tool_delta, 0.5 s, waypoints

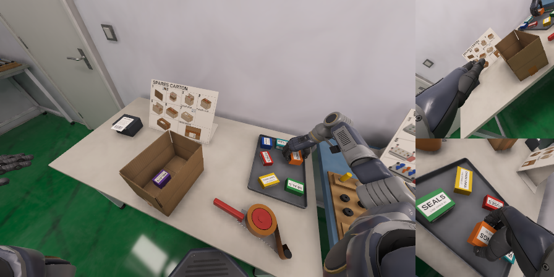R 430 599 425, 22 97 -4, -96 22 19, 47, tips 16 15 124, 21 77 125, 3 78 125, -13 77 122, -27 74 110. L -513 364 140, 14 97 22, -51 26 -82, 30, tips 56 -104 74, 27 -144 97, 4 -153 102, -18 -145 97, -40 -123 85. Base. Head -3 47. Camera 1426, 0 73 68, 100 0 0

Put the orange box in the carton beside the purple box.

R516510375500507531486t498519496i500487498m501492499r500498500l500499500 L500501500t499500500i500501501m500500500l500500500 B500500500
